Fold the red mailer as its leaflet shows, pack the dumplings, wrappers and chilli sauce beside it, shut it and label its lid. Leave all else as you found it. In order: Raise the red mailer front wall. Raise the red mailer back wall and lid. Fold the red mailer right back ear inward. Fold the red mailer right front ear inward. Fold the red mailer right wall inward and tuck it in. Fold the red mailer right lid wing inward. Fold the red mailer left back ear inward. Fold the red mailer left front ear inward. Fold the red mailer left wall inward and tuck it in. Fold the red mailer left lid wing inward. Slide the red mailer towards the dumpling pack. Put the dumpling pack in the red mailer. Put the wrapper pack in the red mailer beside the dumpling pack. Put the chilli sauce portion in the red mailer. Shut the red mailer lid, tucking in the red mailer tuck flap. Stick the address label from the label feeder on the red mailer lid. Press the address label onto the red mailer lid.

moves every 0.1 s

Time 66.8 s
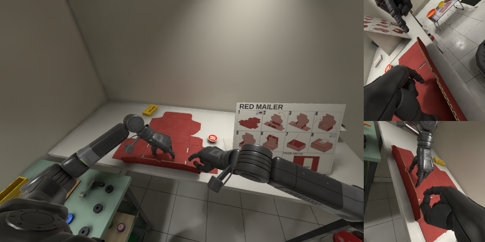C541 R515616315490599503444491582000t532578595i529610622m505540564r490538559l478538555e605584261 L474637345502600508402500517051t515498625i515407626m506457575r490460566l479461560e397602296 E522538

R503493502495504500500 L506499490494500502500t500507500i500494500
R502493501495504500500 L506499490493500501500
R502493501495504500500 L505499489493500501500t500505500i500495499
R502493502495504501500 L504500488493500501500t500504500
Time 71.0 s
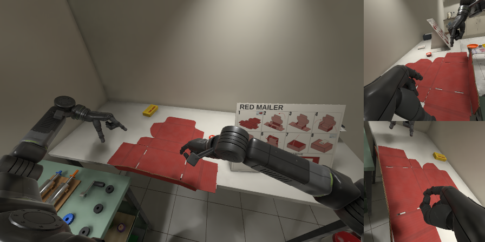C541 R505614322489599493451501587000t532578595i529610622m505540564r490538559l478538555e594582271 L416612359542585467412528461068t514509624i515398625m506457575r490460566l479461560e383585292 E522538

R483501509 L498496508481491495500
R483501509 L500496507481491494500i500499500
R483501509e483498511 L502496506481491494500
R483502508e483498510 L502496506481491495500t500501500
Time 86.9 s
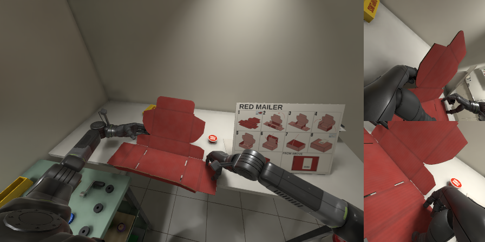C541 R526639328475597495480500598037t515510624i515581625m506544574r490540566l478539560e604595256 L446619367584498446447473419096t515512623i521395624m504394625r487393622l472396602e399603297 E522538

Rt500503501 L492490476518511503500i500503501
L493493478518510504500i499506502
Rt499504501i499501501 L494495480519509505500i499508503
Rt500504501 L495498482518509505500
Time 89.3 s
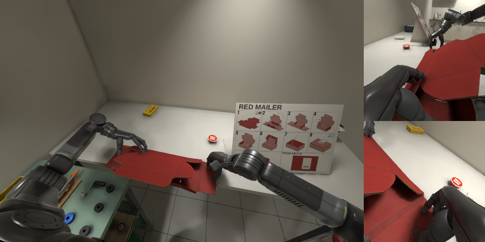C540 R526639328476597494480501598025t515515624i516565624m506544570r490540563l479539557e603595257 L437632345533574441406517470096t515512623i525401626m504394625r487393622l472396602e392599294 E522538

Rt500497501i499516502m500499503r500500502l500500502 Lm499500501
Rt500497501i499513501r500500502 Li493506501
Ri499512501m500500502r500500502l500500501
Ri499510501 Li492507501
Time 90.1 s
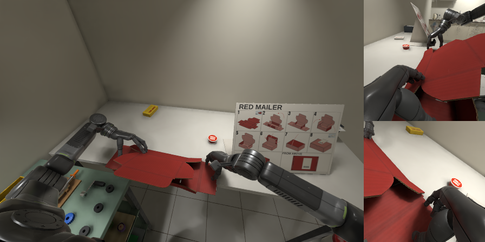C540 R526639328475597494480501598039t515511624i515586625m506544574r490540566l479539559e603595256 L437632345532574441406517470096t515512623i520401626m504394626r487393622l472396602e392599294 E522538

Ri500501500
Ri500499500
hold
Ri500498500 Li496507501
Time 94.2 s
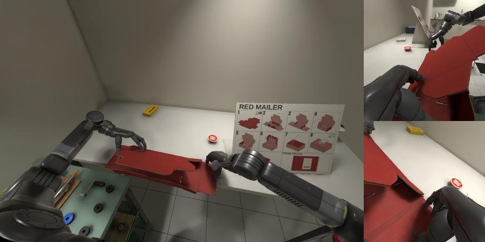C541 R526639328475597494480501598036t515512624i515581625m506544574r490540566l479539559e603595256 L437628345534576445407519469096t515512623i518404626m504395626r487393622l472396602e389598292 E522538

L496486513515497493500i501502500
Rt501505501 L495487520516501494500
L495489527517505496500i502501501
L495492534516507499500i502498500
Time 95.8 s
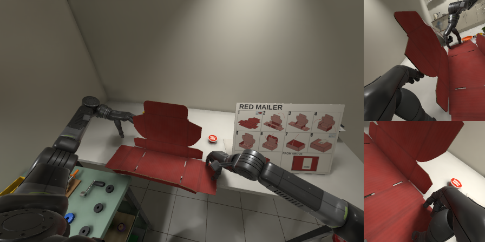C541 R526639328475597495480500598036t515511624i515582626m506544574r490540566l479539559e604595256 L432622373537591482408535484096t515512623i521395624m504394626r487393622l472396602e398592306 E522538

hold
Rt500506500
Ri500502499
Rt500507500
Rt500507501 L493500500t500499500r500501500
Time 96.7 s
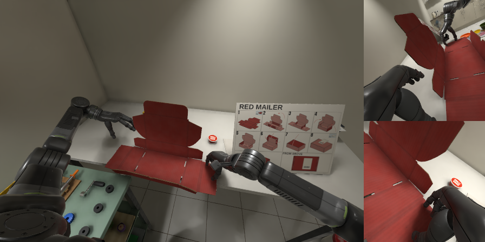C541 R526639328476597494480501598037t515511624i515582625m506544574r490540566l479539559e604595256 L420622370535593487407534488096t515510624i521395625m504394626r488397622l472398603e393590302 E522538

Ri500500501 L495491467515507505500i500504501m500504500r500503500
L502491466515507505500t500495500i500505500m500505500r500505500e466496455
L509493468513506505500t500498500i500502500m500501500l500502501
Rt499507500 L518497470512504506500t500488502i500506501m500503500r500505500l501506503
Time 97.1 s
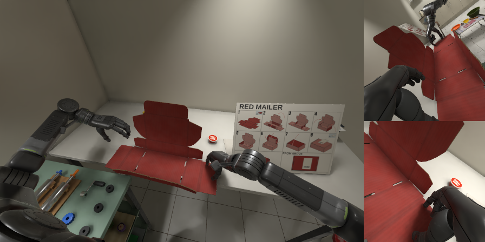C541 R526639328476597495480500598036t515512624i515582626m506544574r490540566l479539559e604595256 L419618358528596504404528502088t515504624i521402626m504400625r488401622l472399604e380589286 E522538

L530502473510502507500t500497500i500503500m500503500r500503500l500499500
L541506475509501508500t500498500i500503500m500505500r500505500l500502501
Ri500499500 L548509477508500508500t500501499i500502499m500505500r500504500
L551510479508499508500t500498500i500503500m500505500r500505500l501507503
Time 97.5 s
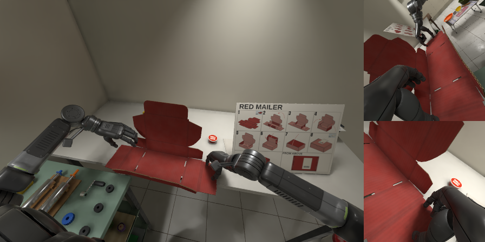C541 R526639328475597495480500598036t515512624i515582626m506544574r490540566l479539559e604595256 L432620348518597516402517507079t515499625i521406626m504405625r488407622l472402606e378593275 E522538

L550510481507499507500t500497500i500504500m500505500r500504500l501506503
L546510483507501505500t500497500i500504500m500505500r500505500l500507503
L538510487506503504500t500497500i500504500m500505500r500504500e502502502
L531510491505505502500t500497500i500504500m500505500r500505500l500505501e502501505
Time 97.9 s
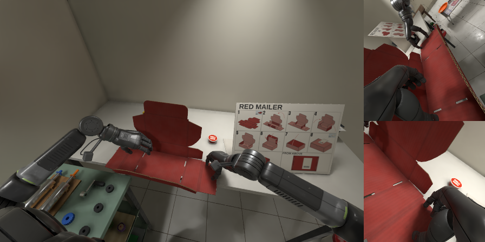C541 R526639328475597495480500598036t515512624i515582626m506544574r490540566l479539559e604595256 L449624342510596525401508509070t515496625i521411626m504411625r488413622l472410609e378595274 E522538

Rt499507500 L526510495504506501500t500497500i500504500m500505500r500504500l500504500e504502507
Ri500498499 L523510497504507500500t500493500i500504500m500505500r500505500l500504500e506506507
L522510498504507500500t500497500i500504500m500505500r500504500l500504500e508507507
L521511498503507501500t500494500i500504500m500505500r500505500l500505500e508509507
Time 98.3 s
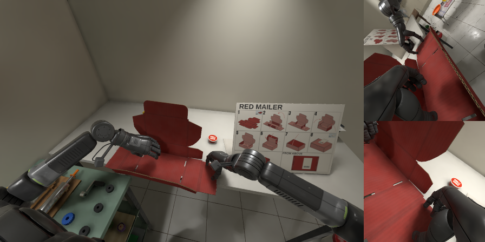C541 R526639328476597494480501598035t515512624i515581625m506544574r490540566l479539559e604595256 L458628340511595530402506518059t515490625i521416626m504418625r488418622l472416609e380597276 E522538

L520514499503507500500t500497500i500504500m500505500
L517519501502506500500t500497500i500505500
Ri500500501 L511524505t500497500
L506525506501501500500t500499500i500501500
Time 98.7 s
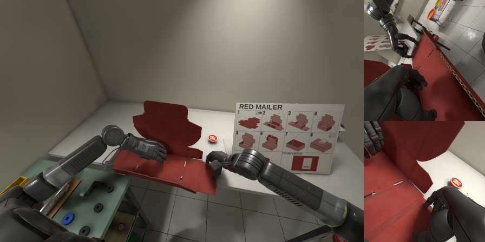C541 R526639328476597494480501598035t515512624i515581625m506544574r490540566l479539559e603595256 L464635340513594532403505525050t515487625i521422626m504422625r488422622l472420609e384601279 E522538

L502523505t500490498i500505499m500503499
R501507499501499500500 L501518502t500499500i500501500m499500500
R501492499501497500500 Lt500498500m500499500
R502478501503493500500 Li501498500
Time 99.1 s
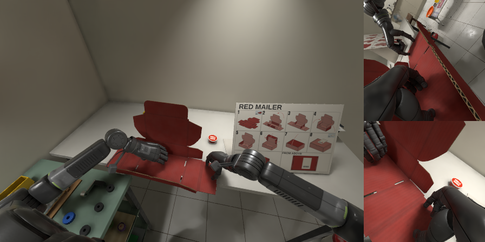C540 R526639328476597494478501598031t514517624i515581626m506544574r490540566l479539559e604595257 L465638341513593534403504525047t513486624i520425625m504423625r488422622l472420609e385603279 E522538

R506472504508490499500t500499500 Lt502498501i501497501
R509478504512488497500t501495500 Lt502497501i501496501
R512485504514487496500t501494500e515487491 Lt502497501i501496501
R512487505514486496500 Li501495501
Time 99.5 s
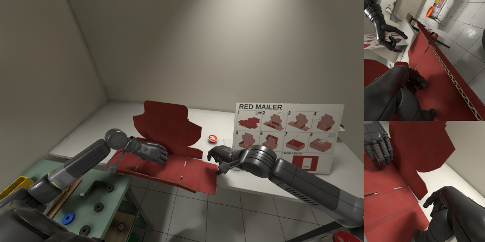C540 R529629329480598504464489593034t515514624i515581626m506544574r490540566l479539559e608590255 L465638341512593534403504525047t514485624i520425625m504422625r488422622l472420609e385603279 E522538

R512489505513487496500 Lt503497500
R512490504513487496500 Li501494500
R512490504514487496500 Lt503496500
R511491504512489496500 Lt503496501i501494501
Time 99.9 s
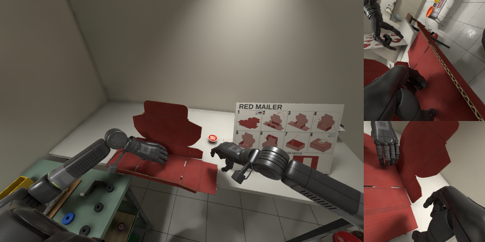C540 R534625331483597519447475581035t515512624i515581626m506544574r490540566l479539559e614586251 L465638341512593534403504525047t514485624i521424625m504422625r488422622l472420609e385603279 E522538

R507495503507493498500 Li501494501
L501514502498501499500t503496501
L501514502i501493501
hold
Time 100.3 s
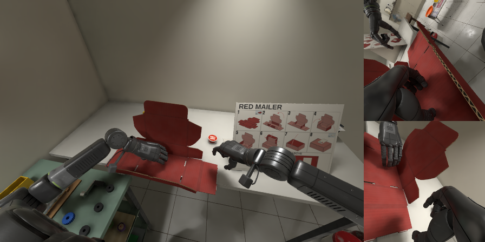C540 R535624331484596524442471576035t515512624i515581626m506544574r490540566l479539559e615584249 L465638341512593534403503525047t515484624i521424625m504422625r488422622l472420609e385603279 E522538

Lt503496501i501492501
hold
hold
R500502504 Lt503496500
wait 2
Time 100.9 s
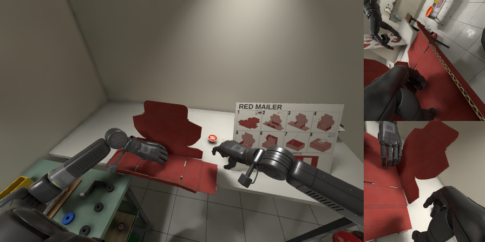C540 R535624332484596524442471576035t515512624i515581626m506544574r490540566l479539559e615584250 L465638341512593534403503525047t515484625i521422626m504422625r488422622l472420609e385603279 E522538

hold
Ri500501500
Rt513506501i500509499m500500504
Rt540527495i503530494m499508528r499500515l500499504 Lt504495500
Rt552550479i506544485m497548550r497520544l498505526
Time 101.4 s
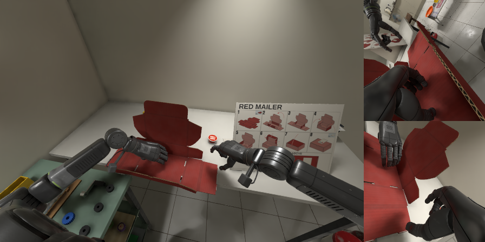C540 R535624332484596524442471576032t545528623i516602623m505547595r490539577l478538563e615584250 L465638341512593534403503525047t515484625i521422626m504422625r488422622l472420609e385603279 E522538

Rt537565462i509547475m498593532r493569549l488538544
Rt498567455i509531479m500592499r493600514l485576526
Rt484544469i506514488m501555480r496576488l483574497
Rt490518485i503505495m501518487r499533482l489542481
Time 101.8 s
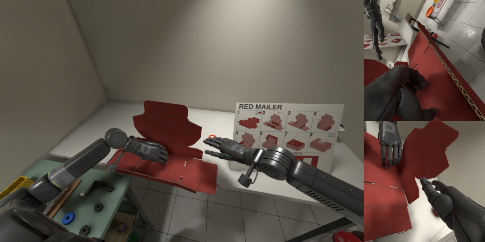C540 R535624332484596524442471576028t559601576i526641599m505646609r483637605l462615593e615584250 L465638341512593534403504525047t515484624i521422626m504422625r488422622l472420609e385603279 E522538

Rt497501501i501499501m500497502r500505495 Li501494500
Rt497492510i502491508m500457519r501483510l500497503
Rt489486516i502479517m500408501r504429514l505460518 Li501495500
Rt480481515i502476517m501406454r507403477l514423499 L502514501
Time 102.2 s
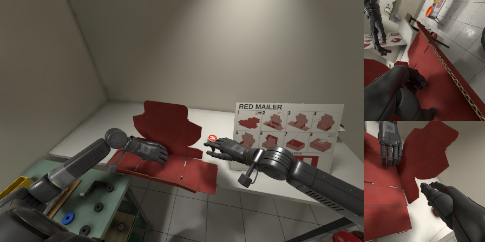C540 R535624332484596524442471576000t551591589i529627612m504571620r485587620l461592603e615584250 L465638341512593534403503525047t515484624i521422625m504422625r488422622l472420609e385603279 E522538

Rt479485509m501445439r506427444l516429463
Rt485494502i500491505r503472449l521466453
Rt495497499i499493504l506495473
Rt499497501m500500496l499500489
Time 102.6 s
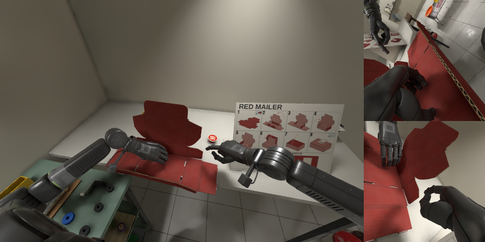C540 R535624332484596524442471576000t534581593i529612621m505540566r490536563l479537558e615584250 L465638341512593534403503525047t515484624i521422625m504422625r488422622l472420609e385603279 E522538

R500501504r500500498l499501496 Li501496501
R492505521498499500500t499497501i500499500r500502496l500501497
R483511538497498500500t499499500
R481521535497497499500r500500498 Lt504494499
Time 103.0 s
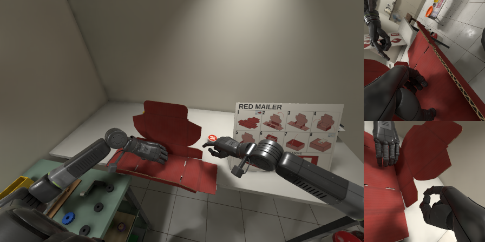C540 R531626340483596521440473576000t533578594i528610621m505540564r490538559l478538554e611584256 L465638341512593534403503525048t515485624i521422625m504422625r488422622l472420609e385603279 E522538

R487531517r500500499
R494536499500498501500
R497533490502498502500 Lt503494500
R496522480503495502500 Li501497500
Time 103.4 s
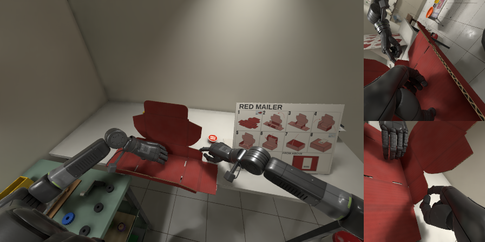C540 R528639339482596521438472574000t532578594i528611621m505540564r490538559l478538554e606590258 L465638341513593534403504525048t515484624i521422625m504422625r488422622l472420609e385603279 E522538

R492510472503493502500
R484501471 Lt503494501
R477498475500498500500i501499501 Li500497501
R468498482501501499500 Lt503493501
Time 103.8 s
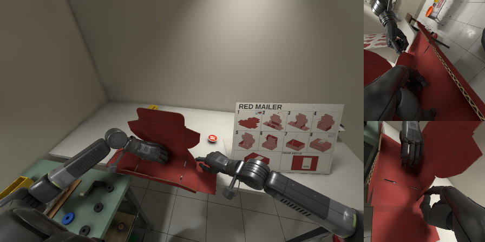C540 R521639329480595523435470570000t532578594i528610622m505540564r490538559l478538554e607595252 L465638341512593534403503525048t515485624i521423625m504422625r488422622l472420609e385603279 E522538

R464499489503504498500e479525503
R463501499504506497500i502501499
R465502508505506497500i502499500
R470504516506506497500i502501499 Lt504493500
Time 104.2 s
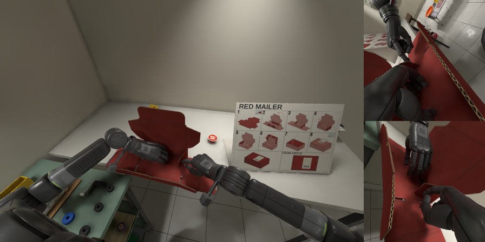C540 R507640328485594529439468572000t532578594i529608622m505540564r490538559l478538554e597604255 L465638341512593534403503525047t515484625i521422626m504422625r488422622l472420609e385603279 E522538

R475507522507506498500i501501499
R481508526507505499500i500502499
R486508527506504499500i500502499 Li501497500
R492505520504503499500
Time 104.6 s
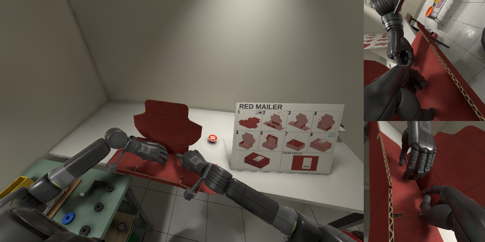C540 R500642338490592538443463573000t532578594i530609621m505540564r490538559l478538554e586611258 L465638341512593534403503525047t515484625i521422625m504422625r488422622l472420609e385603279 E522538

Ri499502499
Ri499501500 Lt504493499
Li501498500
hold
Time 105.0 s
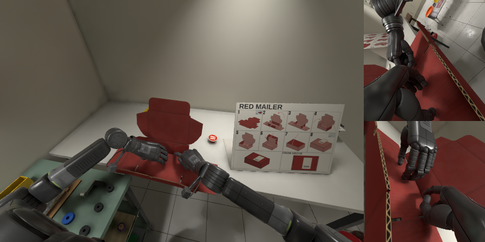C540 R500642339490592539443463573000t532578594i529610621m505540564r490538559l478538554e583612259 L465638341512593534403503525047t515484624i521421625m504422625r488422622l472420609e385603279 E522538

Lt504493500i501499501
Ri499500500
hold
R502501502
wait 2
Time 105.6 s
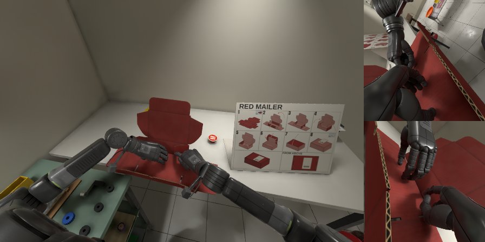C540 R500642339490591539443463573000t532578594i529611621m505540564r490538559l478538554e583612259 L465638341513593534403504525047t515484624i521422626m504422625r488422622l472420609e385603279 E522538

Li501499500
R502498499499500501500
R506488486497499501500i499499501
R511475474496498501500
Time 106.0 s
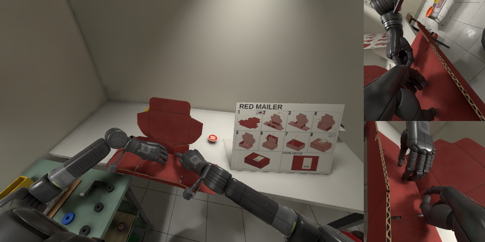C540 R501640335489592537443464573000t532578594i528610622m505540564r490538559l478538554e585611258 L465638341512593534403504525047t515484624i521422625m504422625r488422622l472420609e385603279 E522538

R516461476496496500500
R518454484497495500500e529471506 Li500500501
R511460478499493499500i501500499e525474503 Lt504492501
R501473463501491499500e520486495
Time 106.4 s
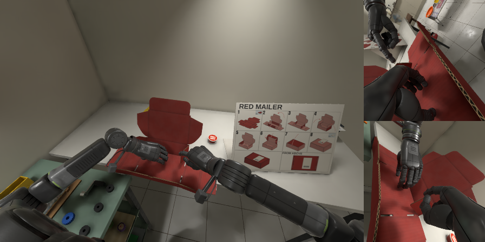C540 R505624326487593535437465570000t532578594i529609622m505540564r490538559l478538554e595603258 L465638341512593534403504525047t515484625i521423626m504422625r488422622l472420609e385603279 E522538

R490487452501492499500e509502489
R484495450500496500500e499513487
R480500449499498502500e492520486 Li501499500
R480506452e488524484 Lt504491499
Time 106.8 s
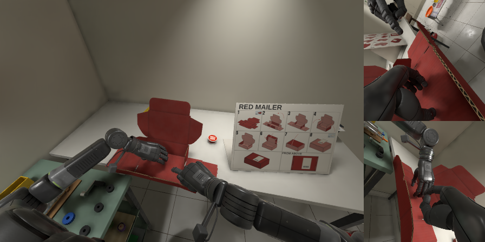C540 R499622306484593535434464566000t532578594i529610621m505540564r490538559l478538554e597606254 L465638341512593534403503525047t515484625i521423626m504422625r488422622l472420609e385603279 E522538

R483521463498501503500e488528479
R487534480498502503500e489526476 Li501499500
R493532504497503502500
R499518524497503500500 Li501500500
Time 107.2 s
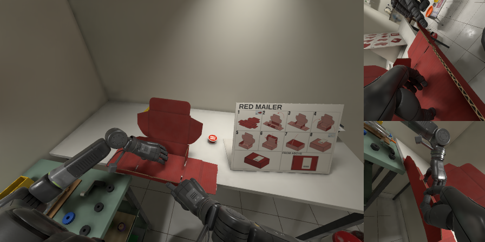C540 R494633300483593533436464569000t532578594i529610621m505540564r490538559l478538554e593615246 L465638342512593534403503525047t515484625i521422625m504422625r488422622l472420609e385603279 E522538

R504504538493501496500
R507500541489499492500i499499501
R509503537487498491500
R508509529488499492500i499501500
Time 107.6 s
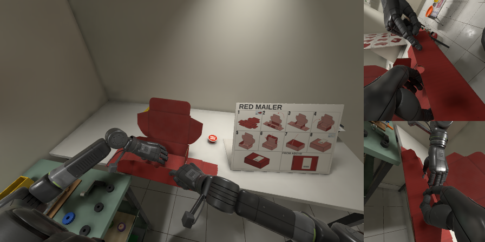C540 R497634313491598520433480571000t532578594i530608622m505540564r490538559l478538554e590607258 L465638341512593534403503525047t515484625i521422625m504422625r488422622l472420609e386603279 E522538

R506514518492500495500i498503499
R504516509 Lt504492499i500501500
R504522504498501498500
R503525504i497504499
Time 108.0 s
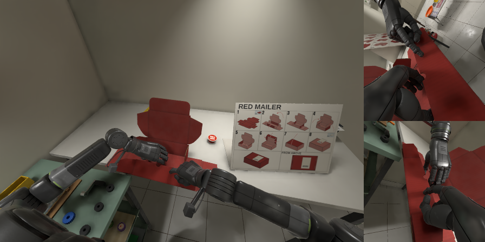C540 R497637316491598517432482571000t532578594i532613620m505540564r490538559l478538554e589606261 L465638342512593534403503525048t514485624i520423625m504422625r488422622l472420609e385603280 E522538

R502522505i495500500 Lt505490499
Ri494498501
Ri493493504
Ri492489506 Lt505489499i502500500
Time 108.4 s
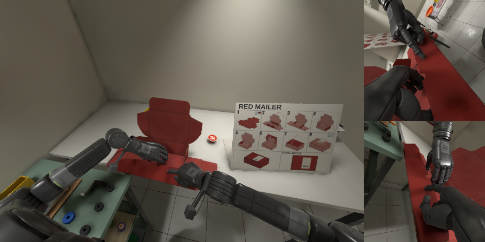C540 R497639316490598518431480570000t532578594i534621616m505540564r490538559l478538554e590607259 L465638342512593534403504525048t514485624i520423625m504422625r488422622l472420609e386603280 E522538

hold
Ri491488506 Lt506489500
Ri491487507
Ri490485507
Ri489485507 Li502501501
Ri489484507
Ri489483507
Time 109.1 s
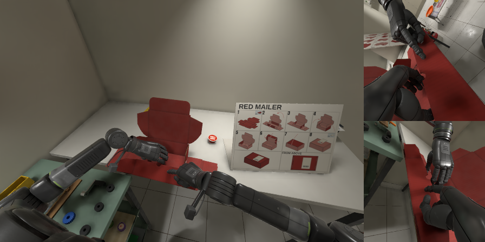C540 R496639316490598518431480569000t532578594i532620617m505540564r490538559l478538554e590607259 L465638342512593534403504525047t515484624i521422625m504422625r488422622l472420609e386603280 E522538

Ri488482507 Lt506489499
Ri488481507
Ri489480507
Ri489479507 Lt506489499i501501500
Ri489478507
Ri489474508
Ri489472508
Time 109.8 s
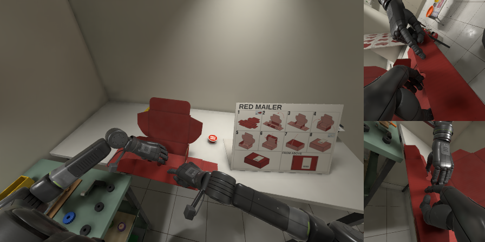C540 R496639316489598518431479569000t532578594i530617618m505540564r490538559l478538554e590607260 L465638342513593534403504525047t515484624i521422625m504422625r488422622l472420609e386603280 E522538

Ri489471508 Lt507489499
Ri489470508
Ri489472507
Ri489471507 Li501502500
Ri489470507
Ri490470507 Li501503500
Ri490469507
hold
Ri490468507
hold
Ri490467507 Lt507490500i501504500
Ri490466507
hold
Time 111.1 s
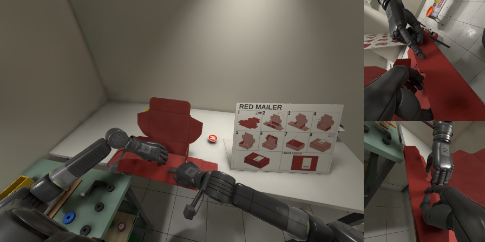C540 R496638316489598519430479569000t532578594i530615619m505540564r490538559l478538554e590607260 L465638342512593534403504525047t515484625i521422625m504422625r488422622l472420609e386603280 E522538

Ri490465507
Li501504500
Ri490465507 Lt508490499
Ri490465507
hold
Ri490465506
Ri490465506
Ri490465506
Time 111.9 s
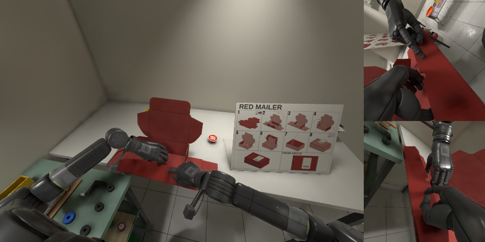C540 R496638316489598519430479569000t532578594i529613620m505540564r490538559l478538554e590607260 L465638342512593534403504525047t515484625i521422626m504422625r488422622l472420609e386603280 E522538

hold
hold
Li501505500
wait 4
Ri490467506 Li500505499
Lt508489498
hold
hold
Lt509489499
Li501503500
hold
hold
hold
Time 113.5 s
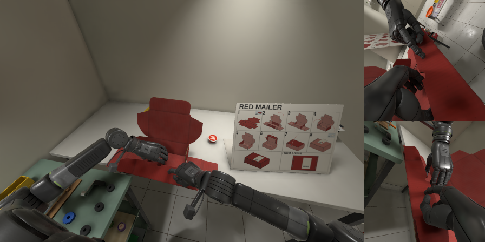C540 R496638316489598519430479569000t532578594i529612620m505540564r490538559l478538554e590607260 L465638342513593534403504525046t515484624i521423625m504422625r488422622l472420609e386603280 E522538

R509504497497505496500 Lt509489500
R508492490500505497500e503499499
R507486482503503498500 Lt510489500i501502501
R505485476506500500500i496483501
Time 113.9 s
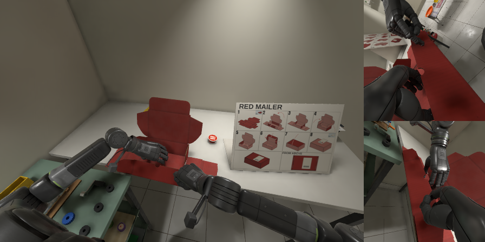C540 R497634310490597523432477569000t532578594i520582626m505540564r490538559l478538554e592607258 L465638342512593534403503525047t516485625i522424625m504422625r488422622l472420609e386603279 E522538

R507493469509496501500i499493500
R513502467510493501500i502506500
R526511467508488499500i505520498 Lt508488499
R538515472505485497500i506523498 Li500501500
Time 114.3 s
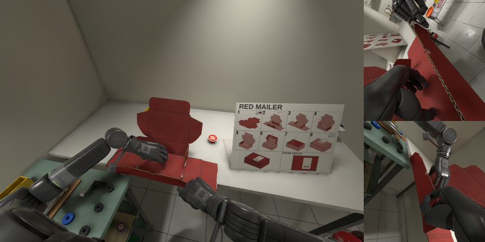C540 R504635298487593533425469558000t532578595i522592625m505540564r490538559l478538554e601608246 L465638342513593534403504525046t515484625i522424626m504422625r488422622l472420609e386603279 E522538

R547517484500483496500i507521496 Li499500500
R548515495496483496500
R534508503495489498500i503507497
R515502504 Li500499500
